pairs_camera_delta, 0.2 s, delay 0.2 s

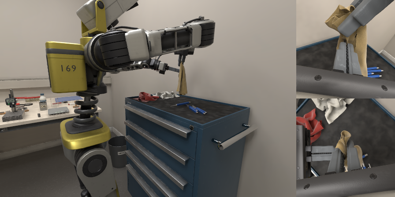R 205 -218 885, -3 73 68, 100 0 4, 8. L 189 -176 887, 96 27 -8, -13 20 -97, 2. Base. Camera 614, 0 -98 -20

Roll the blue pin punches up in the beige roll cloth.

R: position x=-1 y=-4 z=+0 rotation rx=+0.3 ry=+0.1 rz=-0.4 grip=-1 | L: position x=+0 y=+15 z=+0 rotation rx=+0.0 ry=-0.1 rz=+1.0 grip=+1 | base forward=+0 left=+0 turn_left=+0.0
